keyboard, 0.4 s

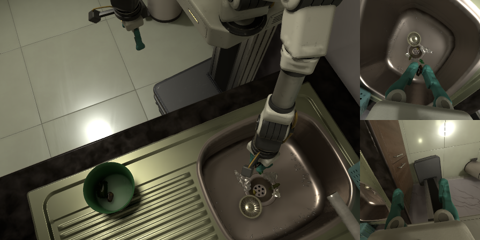R -126 715 550, 0 100 0, -49 0 87, 72. L 218 848 218, 2 98 -21, -60 18 78, 8. Camera 1780, 0 92 38, 100 -1 0

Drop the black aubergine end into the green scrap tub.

L> a81 r44 s10 k3 j2 x2
